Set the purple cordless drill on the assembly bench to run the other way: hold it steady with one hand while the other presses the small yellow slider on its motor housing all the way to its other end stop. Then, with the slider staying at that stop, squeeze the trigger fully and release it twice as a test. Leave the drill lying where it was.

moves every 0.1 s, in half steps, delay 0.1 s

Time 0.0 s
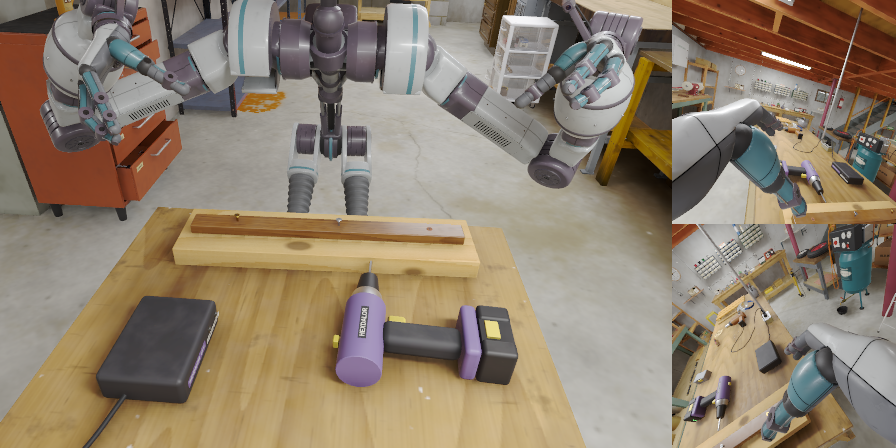C534 R424570440574555461442523422119t521486652i530630654m506630655e337617534 L584559436423553465488542590119t521513652i530370654m506370654e650638539

hold
Rt509505502i500504498m500501500
Rt546532501i502518492m500511498
Rt572569484i504529484m500528494
Rt564601459i506536476m500543485
Rt517609442i506530474m501545475
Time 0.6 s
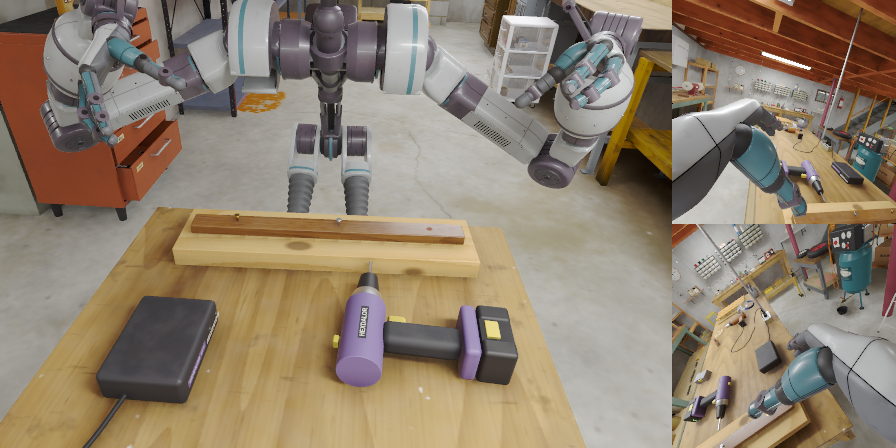C534 R424570440574555461442523422110t564513653i532646646m506642653e337617534 L584559436423553465488542590119t521513652i530370654m506370654e650638539

Rt481581452m501531478
Rt476540477i502507493m501512490
Rt486511496i499500500m500499501
Rt496490509i491472521m499470520
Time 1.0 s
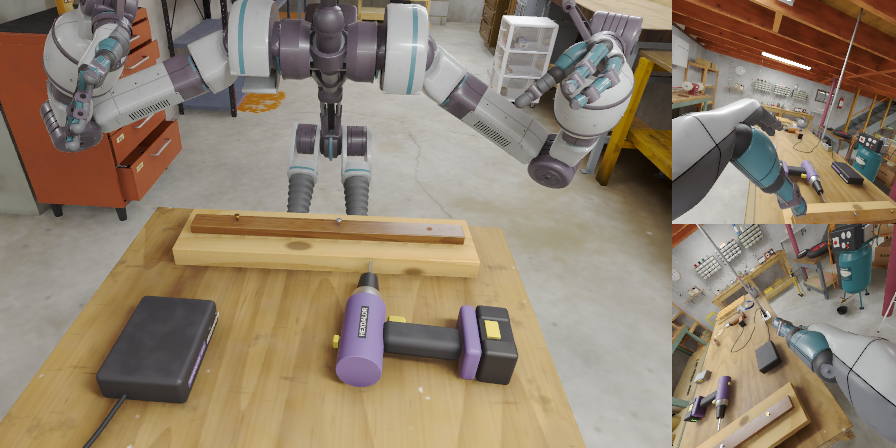C534 R424570440574555461442523422036t581623594i537672626m506687629e337617534 L584559436423553465488542590119t521513652i530370654m506370654e650638539

Rt490473515i489430531m499406519
Rt476456513i491403524m501378475 L500500500
Rt462446499i497421508m503405448
Rt465455495i499459497m502458449
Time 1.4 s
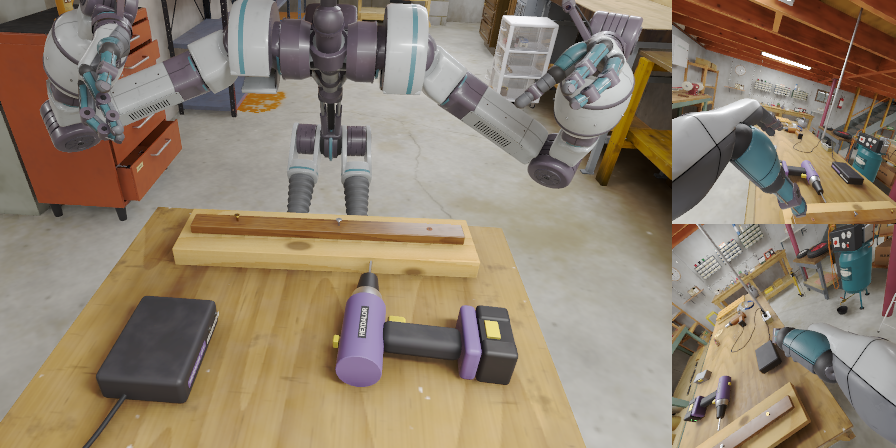C534 R424570440574555462442523422000t567602609i526606659m506596649e337617534 L584559436423553465488542590119t521513652i530370654m506370654e650638539

Rt476471492m501492479
Rt489489495i500496499m501497492
Rt495498496i501492498m501499494
R503498497500502502500t498498498 L499500496498498500500t500497501i500503501m500504500
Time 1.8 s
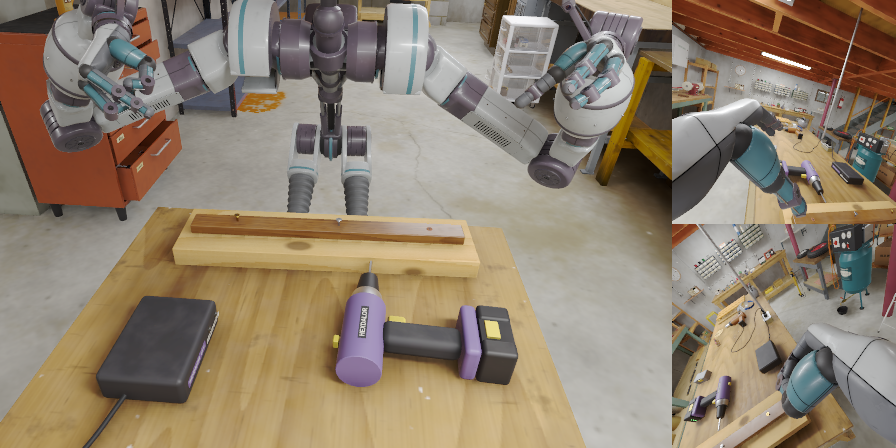C534 R424570440574555461442523422000t533557603i525566655m508555598e337617533 L584559436423553465488542590119t521513652i530370654m506370654e650638539

R510496492499504504500i500498499m500500497 L497498488494496501500t500493501i500507501m500507500
R524490478496506509500t498499498i500498499e517490447 L493498475489492504500t500490501i500510501m500510500
R539486465493510516500i500498499e530486414 L485500460483488506500t500489500i500511500m500511500
R553484454494514520500t499500499i500499500e540472391 L479504449480486504500t500490500i500510500m500511500
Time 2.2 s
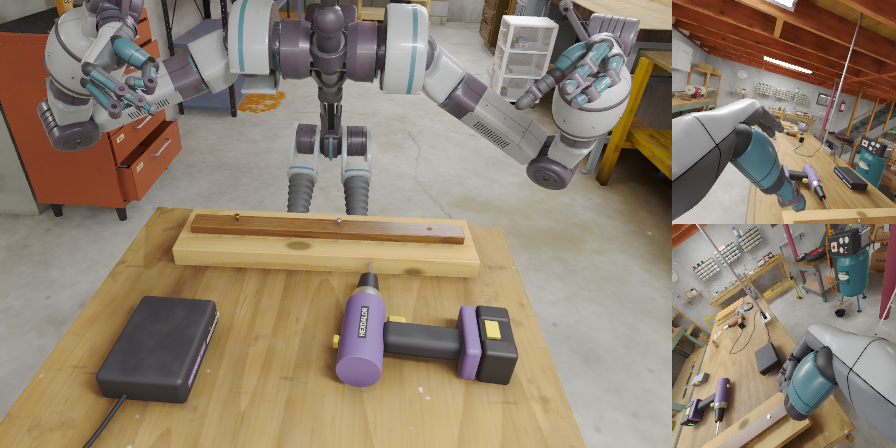C534 R426570438571557459439520423000t531555601i526561654m509554593e338615529 L584558434424551460485546588109t522507653i530378655m506376654e649639538

R558482449493516524500e549462385 L476504448478486503500t500490500i500510500m500511500
R560480448493516526500e557460383 L475502450478486503500t500494500i500509500m500510500
R565478443494514530500e568454379 L466504448478484501500t500494500i500504500m500505500
R575480433495516534500e585444371 L456508440477484497500t500495500i500503500m500504500
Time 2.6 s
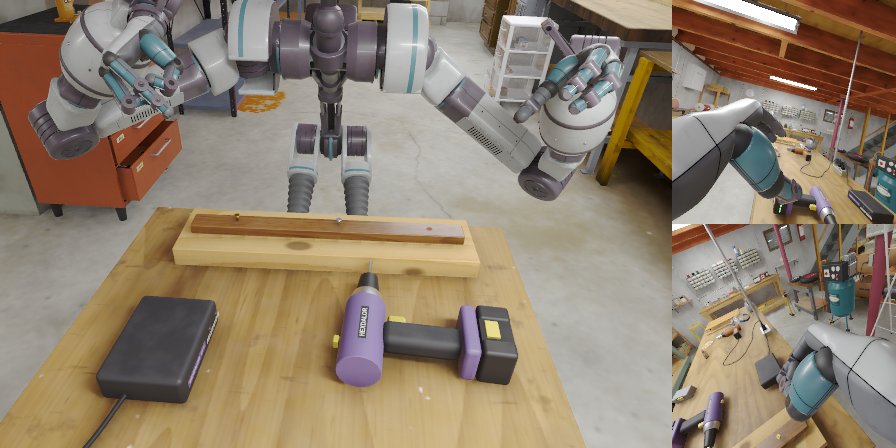C534 R436566428556566450430506429000t530555600i526561654m509554593e348609506 L579558423427542446476557578085t522495653i530390655m506390654e643645533

R579482428497514533500 L449512435478486492500t500494500i500502500m500501500
R575484433499512533500e572422409 L445518436479488488500t499500500i500499500
R570486436501510533500e551396434 L441518443481492486500t500499500i500500499m500501500
R570488434501508535500e544374448 L436518448484494483500i500501500
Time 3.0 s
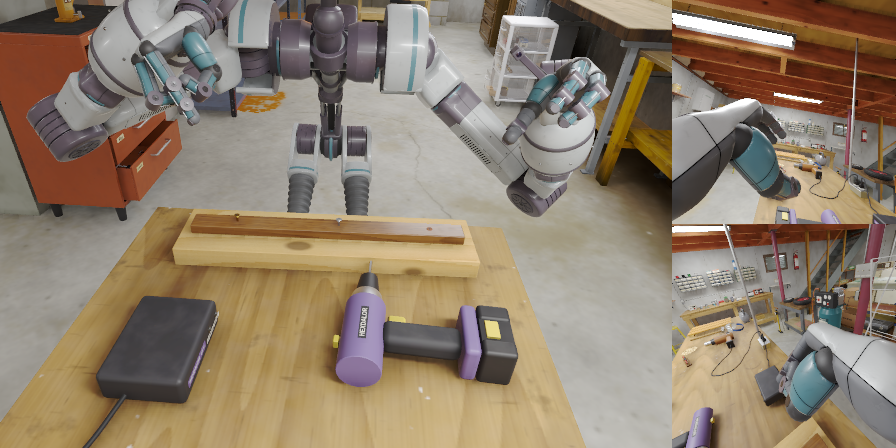C534 R451563413534576444424487436000t530555600i526561654m509554593e365596482 L570560410435537434472570566076t521490653i530393655m506393654e634652523

R574496425504504536500e550368455 L436524448487498478500
R578502416506500538500e563370458 L434530449491502475500
R579508411510494539500e568374465 L434534451492506473500
R575514412512488536500e569376477 L431532456494510471500
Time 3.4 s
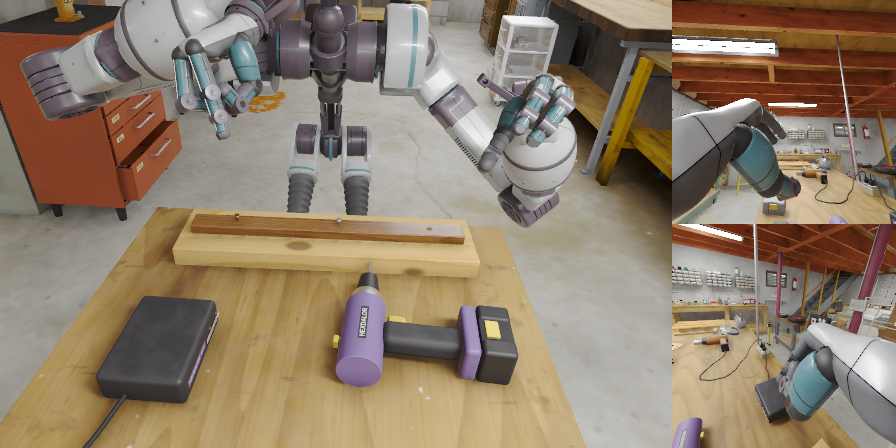C534 R465562398511583445427469439000t530555600i526561654m509554593e376569472 L556565399442539429482579558076t521490653i530394655m506394654e627653514

R569524413512480534500e561394487 L432534459495516468500
R563532415509470533500e552436487 L433534463497520466500
R556548420510460528500 L438542466498522464500
R548556426509454523500 L442540468500524463500
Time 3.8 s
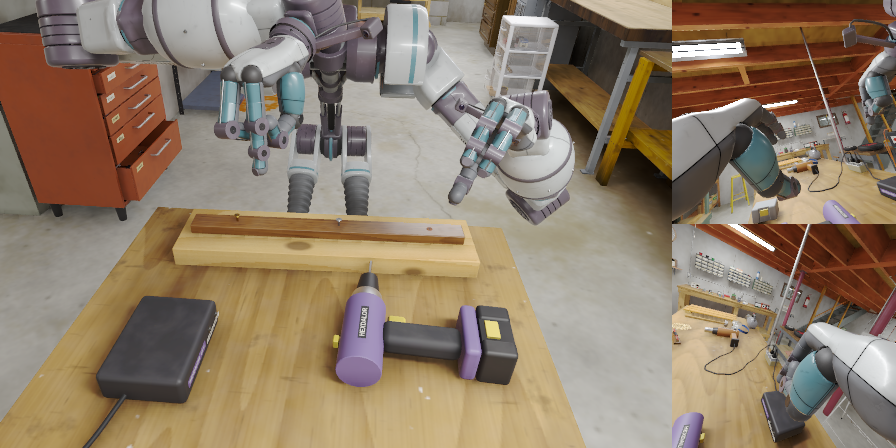C534 R479566380494588452446457428000t530555600i526561654m509554593e390548467 L542573390445549433506583556076t521490653i530394655m506394654e629645507

R536564437506448517500 L447540473503524465500
R526564449501444514500 L452536478503526467500
R518564459498442509500 L455534483503528469500
R513564466497440505500 L459532482503528469500
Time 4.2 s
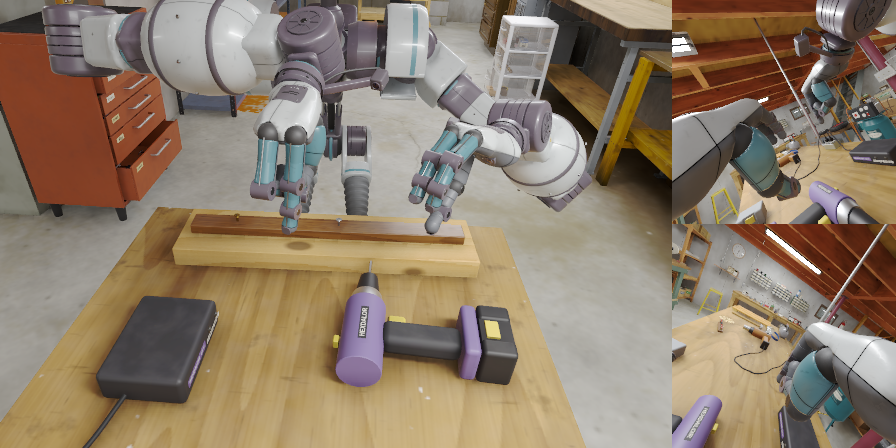C534 R488578367495589455480455413000t530555600i526561654m509554593e391552466 L531582385449563441535577553076t521490653i530394655m506394654e635630499

R510566471496440501500 L462534484504528471500
R507562474496440499500 L464534485504530471500
R502560479493442497500 L466534487504532471500
R501558484493442495500 L468532486503532469500
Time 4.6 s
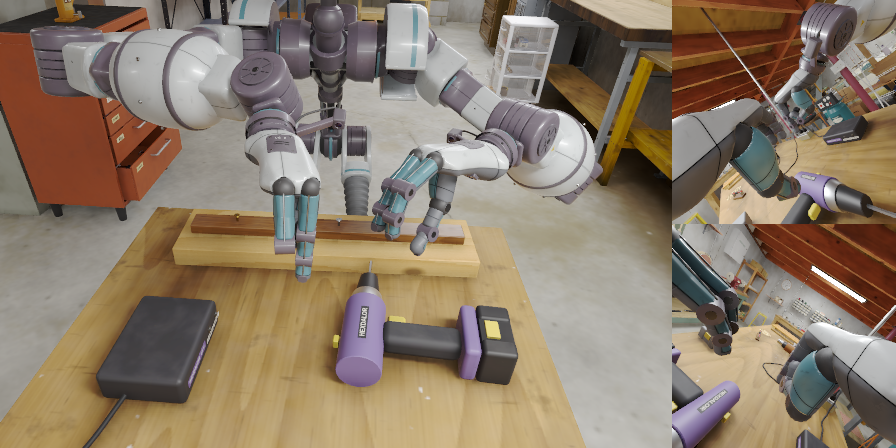C534 R491591361509588454518453414000t530555600i526561654m509554593e382561469 L523589382454575452561566544076t521490653i530394655m506394654e632621490

R499556486494446493500e467520519 L469534488505532468500
R497550486494450491500 L471534488506532470500
R498538490494458491500 L476532491504530472500
R497526495496472493500 L480526494503524477500
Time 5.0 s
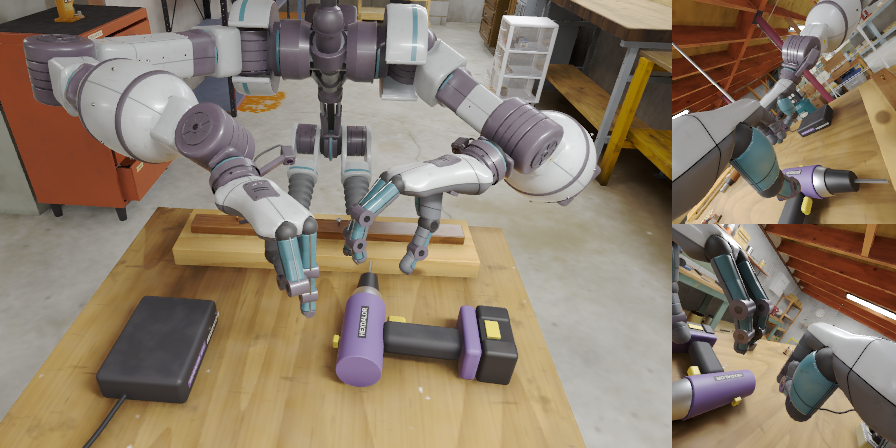C534 R492602357527586457548449429000t530555600i526561654m509554593e376565472 L517597379462585464582549529076t521490653i530394655m506394655e624616480

R497512497497484495500 L487518497504518483500
R500506500499490496500 L491510498504512489500
R500504498500494498500 L497504497501506494500
hold
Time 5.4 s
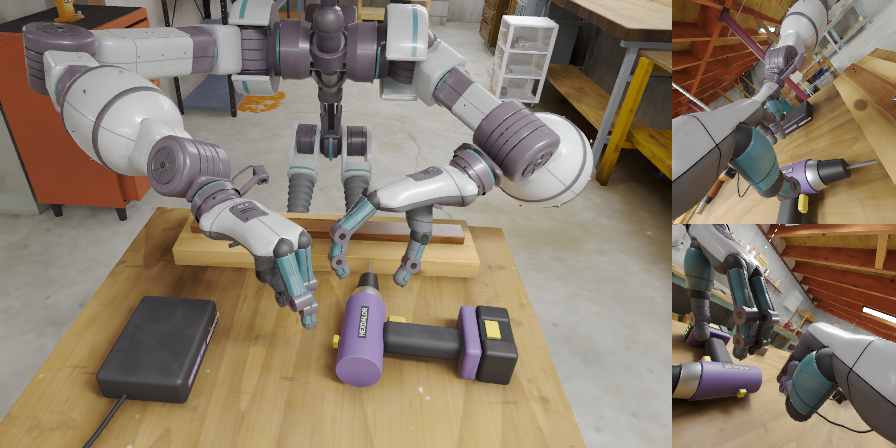C534 R492606357536584459556446438000t530555600i526561654m509554593e376561473 L514601379469591471591537518076t521490653i530394655m506394655e618613473

L500502500
hold
hold
R500502502 L500510502
R502508502 L499520504
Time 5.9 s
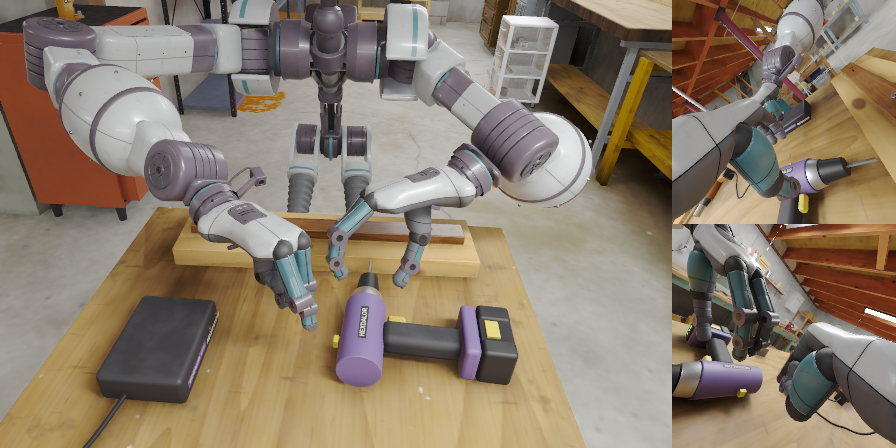C534 R492606356537584460557445438000t530555600i526561654m509554593e376559473 L514602378470591471592536517076t521490653i530394655m506394655e617612473

R505516503 L497534505
R507520503 L497542505500502500500
R509524504 L497552505
R509524504 L498550502
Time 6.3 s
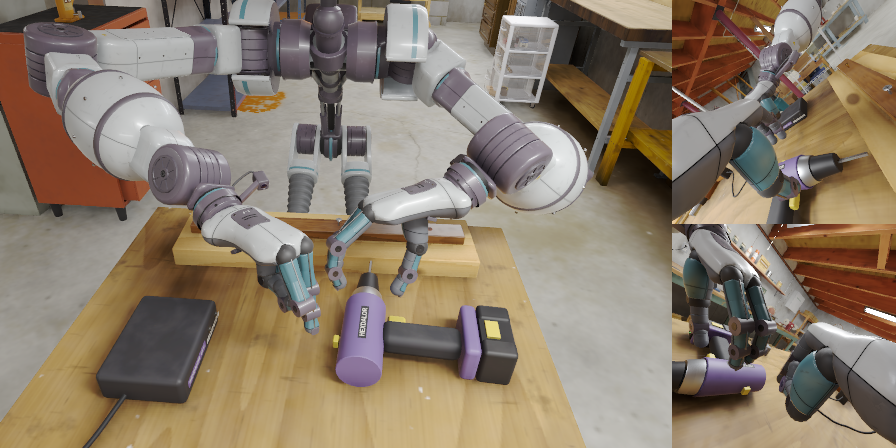C534 R493608357537584460557445438000t530555600i526561654m509554593e376562473 L513608379470591471592536517076t521490653i530394655m506394654e618616475

R509524504 L500544502
R509522502 L500536500t500498500i500501500m500502500
R509524504 L500526500t500495500i500504500m500505500
R509524504 L500518500t500491500i500508500m500508500
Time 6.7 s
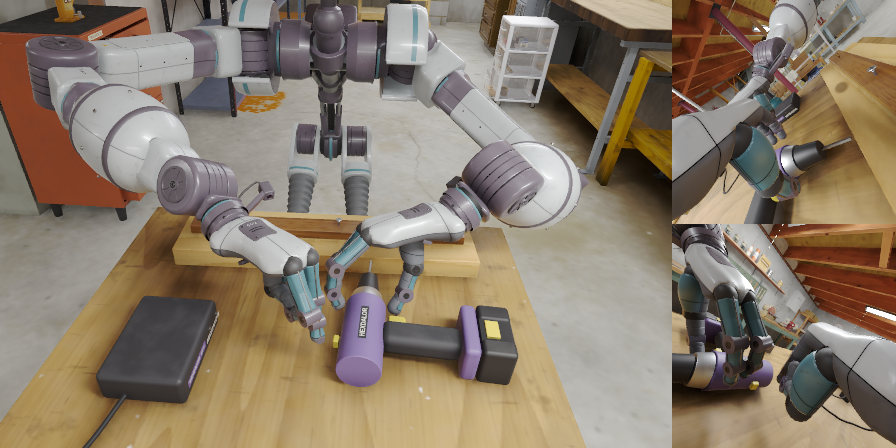C534 R495613358537584460557445438000t530555600i526561654m509554593e376568472 L513617380470591471592536516075t521490653i530394655m506394655e618621477

R509524502 L500508500t500489500i500510500m500510500
R511522502 Lt500489500i500511500m500511500
R511520502 Lt500501500i500500499m500501500
R509520502 Lt500493499i500503499m500502499
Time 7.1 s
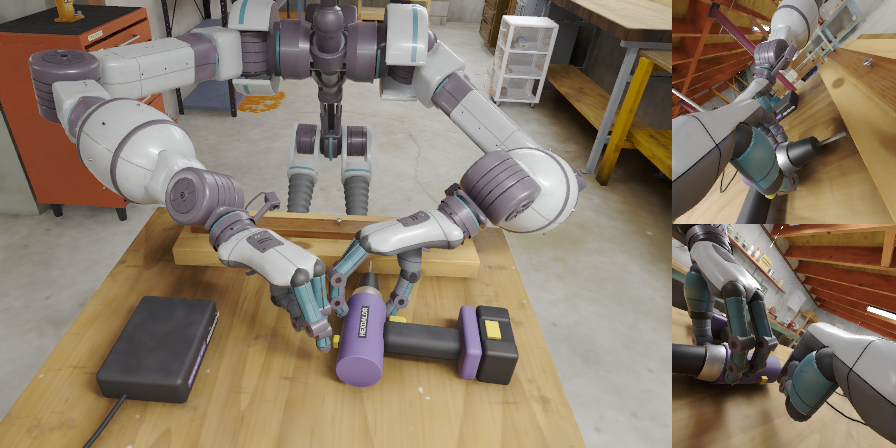C534 R497618358537584460557445438000t530555600i526561654m509554593e377573471 L513619380470591471592536516058t522481653i530405655m506401655e618622478

R506512499 Lt501482497i500508498m500506498
R504508499 Lt502474495i500515498m500509498
Li500512498
Lt502473495i500515498m500513498
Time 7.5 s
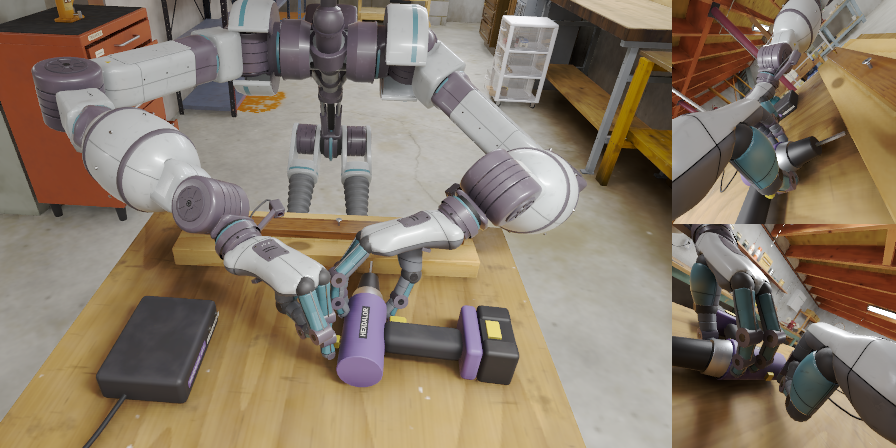C534 R498621358537584460557445438000t530555600i526561654m509554593e377576470 L513620380470591471592536516055t522479653i530408654m506401654e618622478

R500500500
hold
hold
R504500501
R509498502
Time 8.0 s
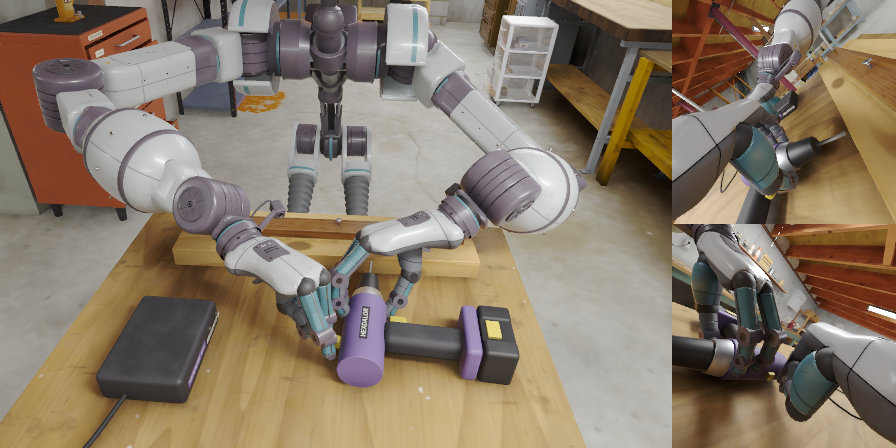C534 R498621359537584460557445438000t530555600i526561654m509554593e377577470 L513619380470591471592536516054t522479653i530409654m505402655e618622478

R510498506
R508500509
R506500511
R506500511
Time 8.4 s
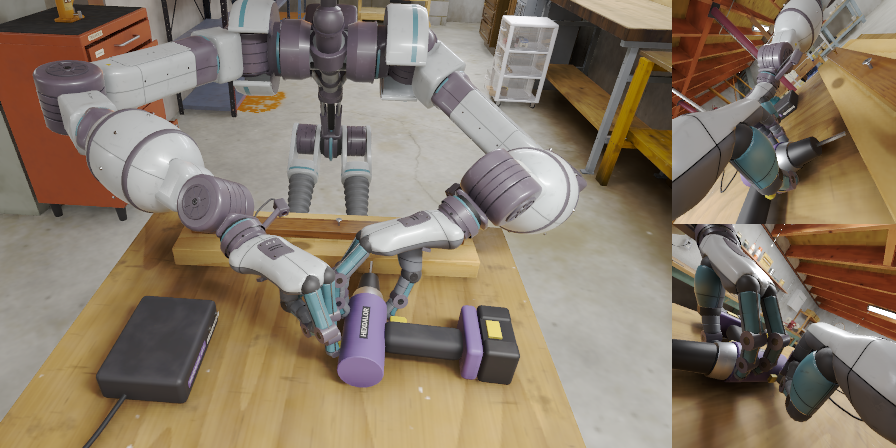C534 R500621360537584460557445438000t530554600i526560654m509554593e378578470 L513619380470591471592536516054t522480653i530409654m505403655e618622478

R507500513
R508500517
R508500517
R507500515i501497499
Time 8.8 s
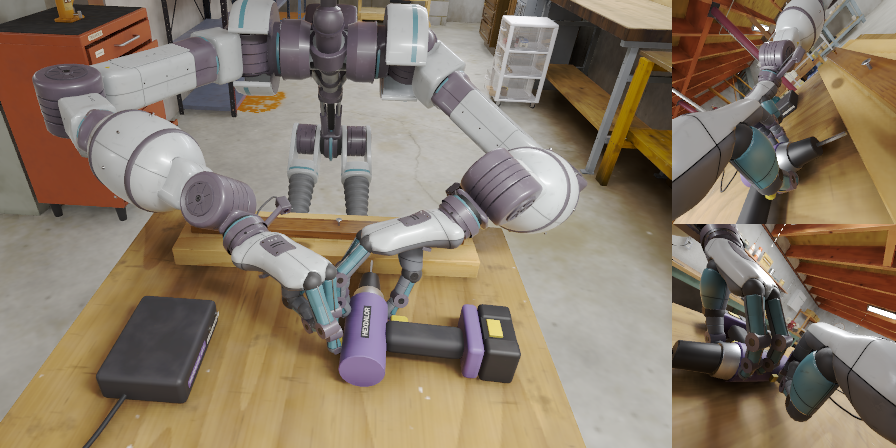C534 R500621361536584459556445438000t530554600i525562654m509554593e377580471 L513619380470591472592535516053t522480653i530410654m505403655e618622478

R505500515
R506502517i501496499
R505502515
R505500515
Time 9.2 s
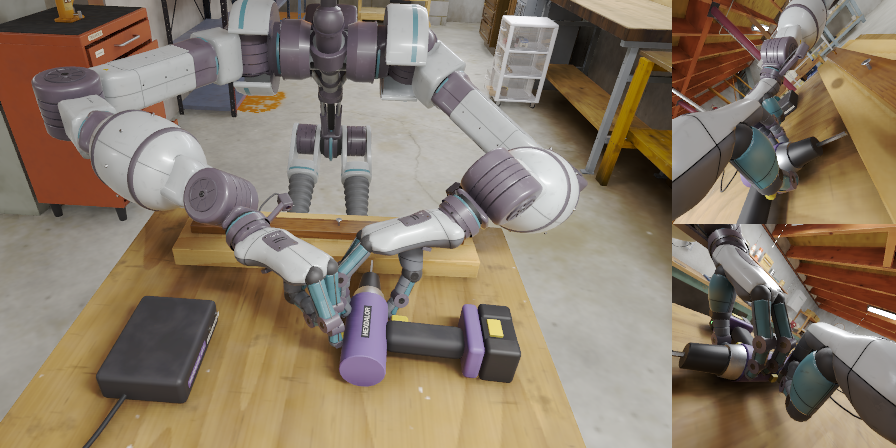C534 R500621364536584459556445438000t530555600i526561654m509554593e376581472 L513619380470591472592535516053t522480653i530410654m506403655e618622478

R508500517i501495498 Lt500472494i499512497
R510500518
R500500500500500500500i501494498 L500500500500500500500
hold
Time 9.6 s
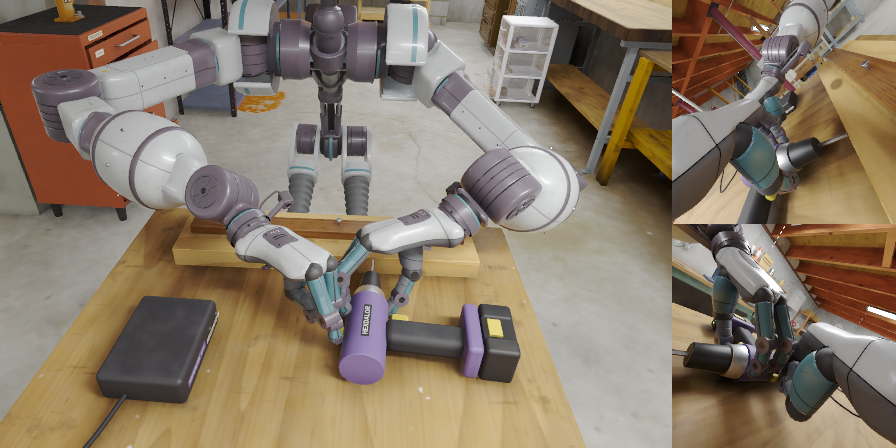C534 R500621365536584459556445438000t530554600i525562654m509554593e375583473 L513619381470591472592535516054t522482653i530411654m506404655e619622478

hold
Ri501496498
hold
hold
R495500497i500497499
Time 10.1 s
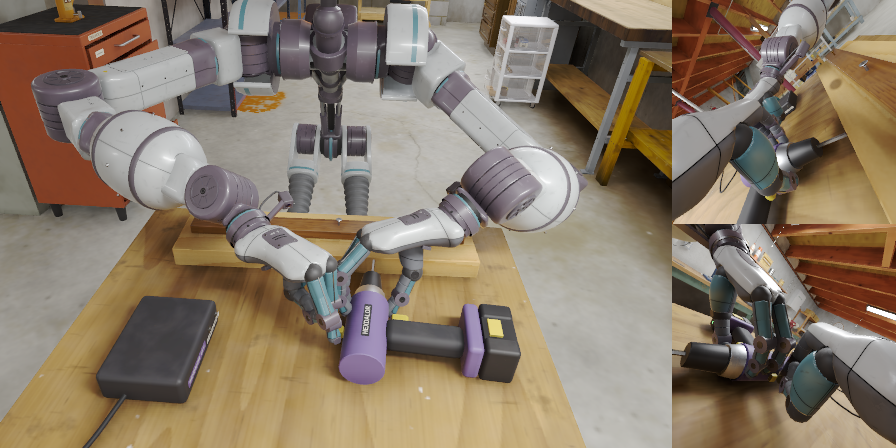C534 R500621365536584459556445438000t530554600i526559653m509554593e375582472 L514619381470591472592535516054t522481653i530410654m506404655e619622478

R489496494 Lt500478497i500509499m501508499
R478486494 Lt500493500i500503500m500503500
R469472500i500501500 Lt500501500i500500499m500500499
R463456516 Li500500499m500500499
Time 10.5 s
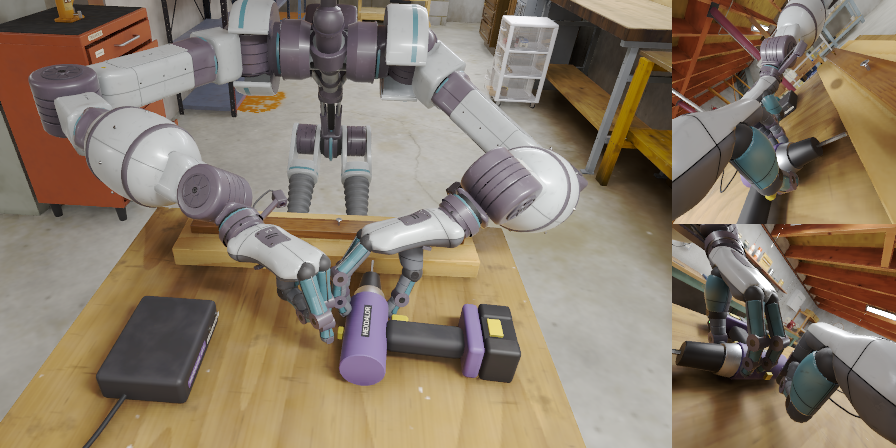C534 R497619364536584459556445438000t530554600i526558653m509554593e374580473 L514619380470591472592535516055t522482653i530409654m506403655e619622478

R460444531i500501500 Lt500501500i500499500m500499500
R459440539i500502501 Lm500499500
R460442543 L500498500t500502499i500497500m500497500
R463444547 L501490496502494502500t500506500i500491500m500494500
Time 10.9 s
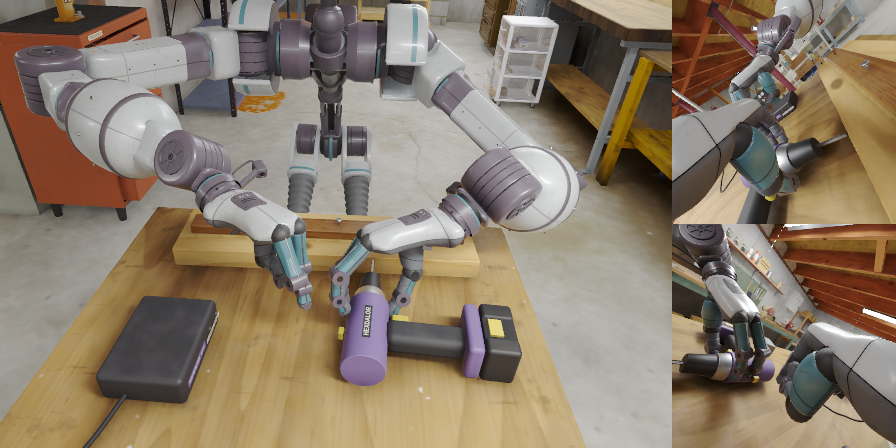C534 R489608370536584459556445438000t530554600i526559654m509554593e366573479 L514619380470591472592535516059t522484653i530408654m506402655e619622478

R463444549i499500500e460456543 L504478491507486503500t500508500i500488500m500492500
R467448544i500499500 L508470488511478506500t500505500m500495500
R472456539 L511468483514470507500t500501500m500498500
R479474527 L512476481516466507500
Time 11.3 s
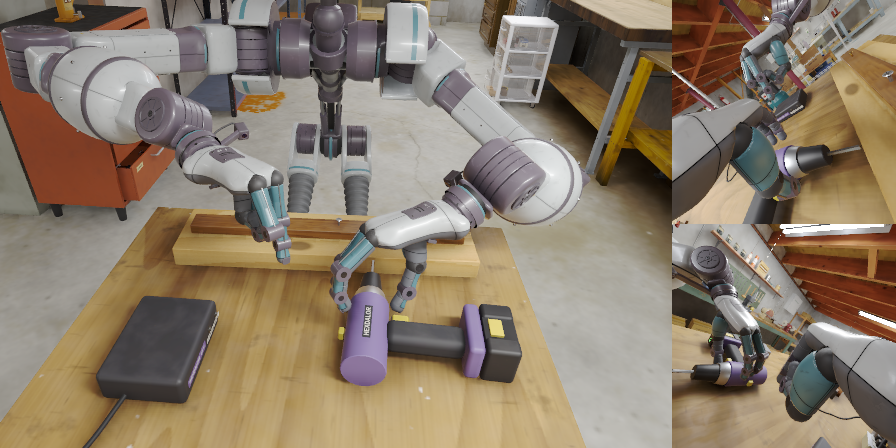C534 R482597380536584459556445438000t530554600i526560654m509554593e358565488 L515614379470592474589537528074t522490653i530397654m506395655e619619477

R487482515 L512480479516466507500
L510486481516466507500
L513488483516466507500
L513490483516466507500
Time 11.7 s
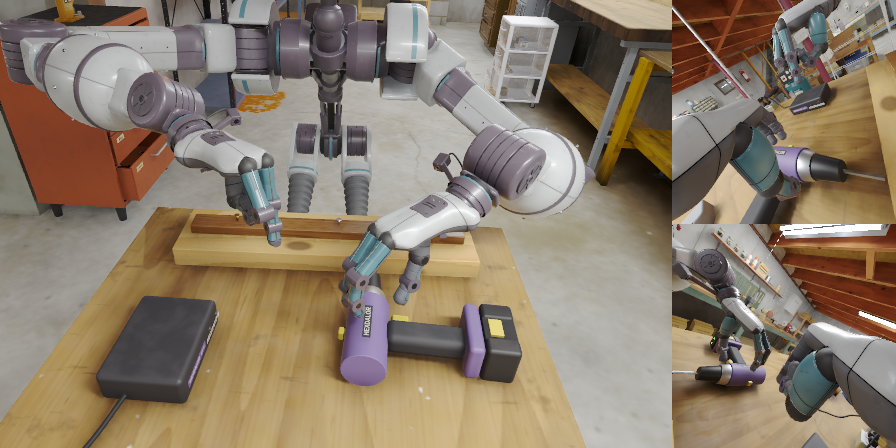C534 R479593383536584459556445438000t530555600i526560654m509554593e355563492 L517611375472593478577536553074t522490653i530396654m506395655e620616477

R500500500 L513492483516466509500
L511494483514468507500
L513494485514468507500
L514496487516466507500
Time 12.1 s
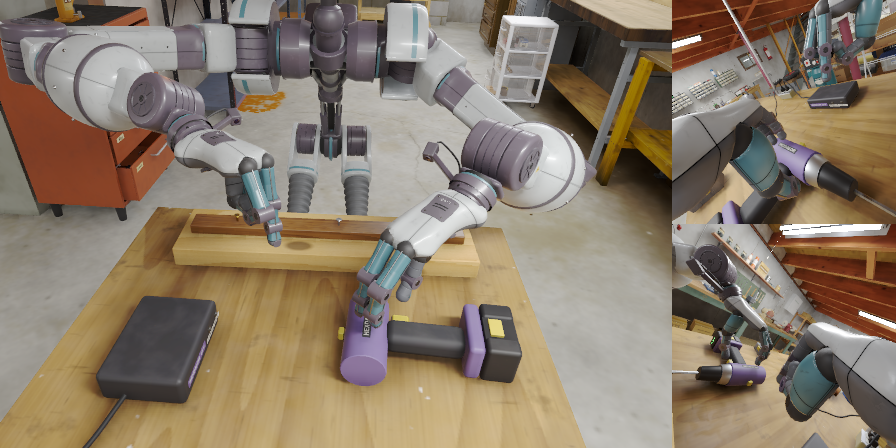C534 R479593383536584459556446438000t530555600i526560654m509554593e355563492 L520609371471594482560532574074t522490653i530396654m506395655e620615477

L514498489516466507500e503490495
L514500489516466507500
L514502489516466507500
L514504491516468507500
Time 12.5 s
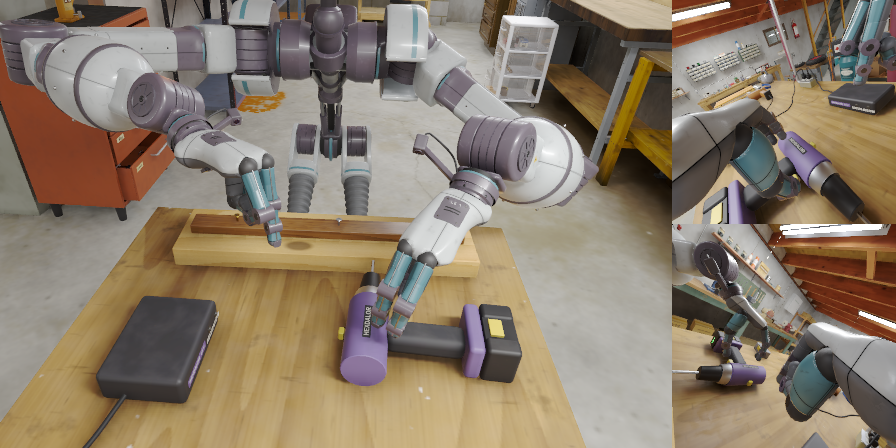C534 R479593383536584459556446438000t530555600i526560654m509554593e355563492 L522609369470594486538525589074t522490653i530396654m506395655e621614476

L515506493516468507500
L515506493516466507500
L515506493516468507500
L511506496511474504500
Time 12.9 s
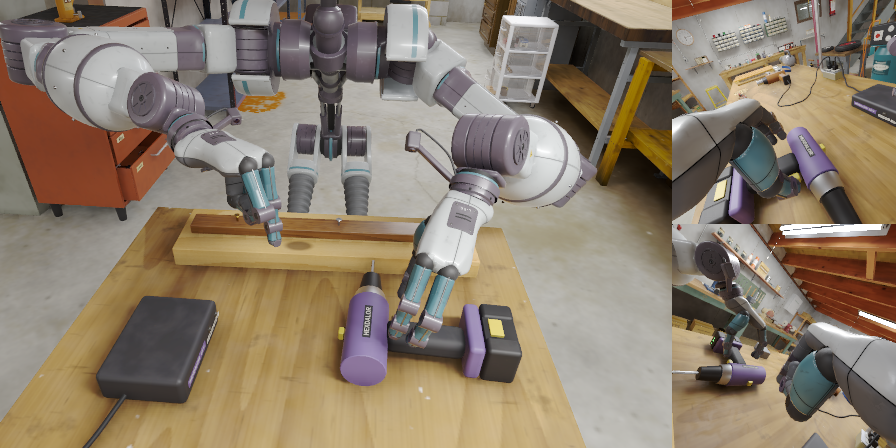C534 R479593383536584459556445438000t530555600i526560654m509554593e355563492 L525610368467594490514516598074t522490653i530396654m506395655e619614475

L508506498509482502500
hold
hold
hold
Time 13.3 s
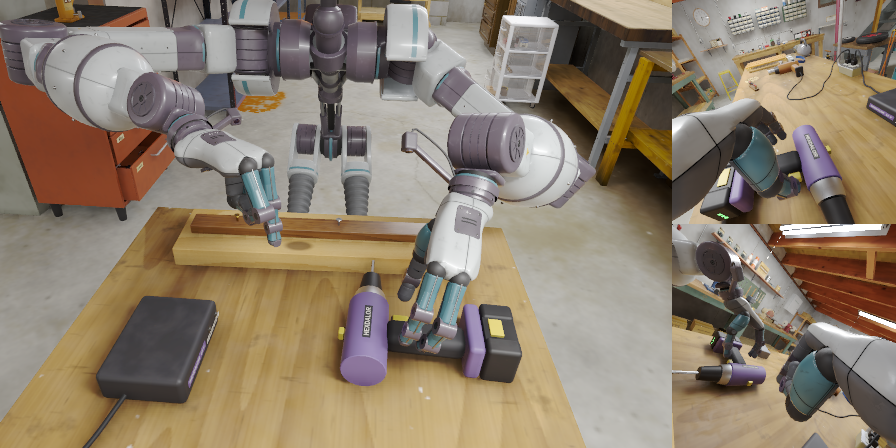C534 R479593383536584459556446438000t530555600i526560654m509554593e355563492 L527611367466594491503511599074t522490653i530396654m506395655e618614474

L500510500500498500500
L500520502500494500500
L500532502500492500500
L500536500500492500500t500497500i500503500m500502500e504512509
L498534500500494500500t500495500i500504500m500505500
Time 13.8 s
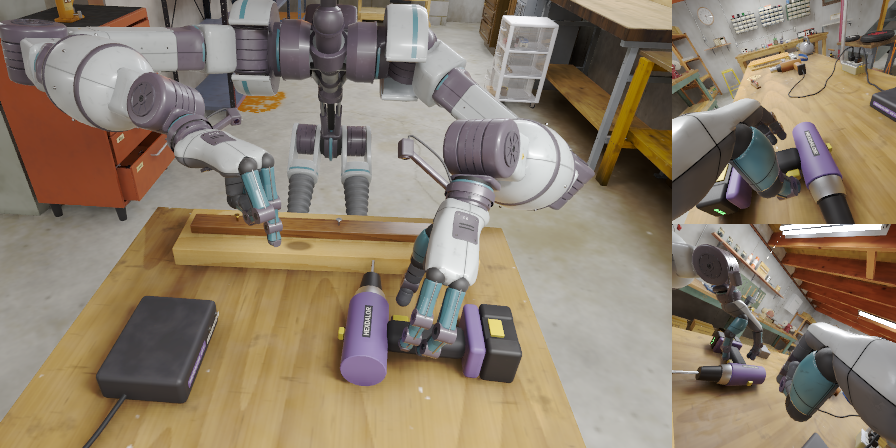C534 R479593383536584459556445438000t530555600i526560654m509554593e355563492 L527614367466594490500511599074t522490653i530396654m506395655e618615475

L498522500t500492500i500505501m500502500
Lt499499500i500501500m500501500
L500504500t500498500i500502500m500501500
Lt500491499i500507499m500505499
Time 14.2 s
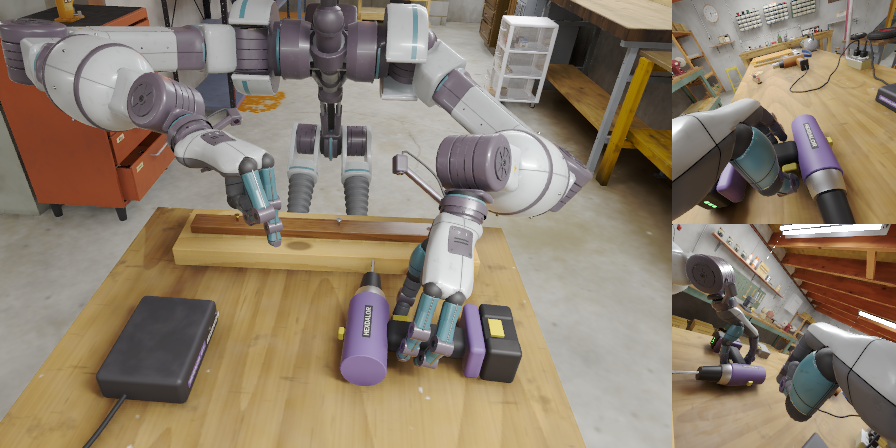C534 R479593383536584459556446438000t530555600i526560654m509554593e355563492 L526619367466594489497511599064t522484653i530400655m506398655e619617476

Lt501482498i500512499m500508499
Lt501473496i500517498m500510498
hold
Lt501477495i500518497m500511498
